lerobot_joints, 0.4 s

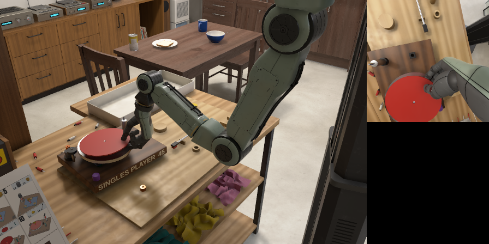R joints 18 13 104 10 -103 151, 619 -126 145, 77 21 -60, -58 -14 -80, 2, tips 20 57 145, 31 79 150, 8 78 150, -13 52 67. Torso joints 734. Base. Camera 56 831 869, 28 -81 -52, -94 -33 0
{"j1.pos": 17.9, "j2.pos": 13.0, "j3.pos": 103.9, "j4.pos": 9.6, "j5.pos": -103.5, "j6.pos": 151.2, "grip.pos": 2, "thumb_x.pos": 20.4, "thumb_y.pos": 57.2, "thumb_z.pos": 145.3, "index_x.pos": 31.1, "index_y.pos": 78.7, "index_z.pos": 149.8, "middle_x.pos": 8.4, "middle_y.pos": 78.2, "middle_z.pos": 149.5, "ring_x.pos": -13.5, "ring_y.pos": 52.2, "ring_z.pos": 67.3, "t1.pos": 733.9, "forward.pos": 0.0, "left.pos": 0.0, "turn_left.pos": 0.0}

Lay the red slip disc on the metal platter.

{"j1.pos": 18.9, "j2.pos": 10.8, "j3.pos": 106.6, "j4.pos": 9.5, "j5.pos": -103.8, "j6.pos": 150.2, "grip.pos": 36, "thumb_x.pos": 19.2, "thumb_y.pos": 29.5, "thumb_z.pos": 147.9, "index_x.pos": 31.0, "index_y.pos": 90.6, "index_z.pos": 149.8, "middle_x.pos": 8.4, "middle_y.pos": 94.1, "middle_z.pos": 149.2, "ring_x.pos": -13.4, "ring_y.pos": 48.9, "ring_z.pos": 75.1, "t1.pos": 733.9, "forward.pos": 0.0, "left.pos": 0.0, "turn_left.pos": 0.0}
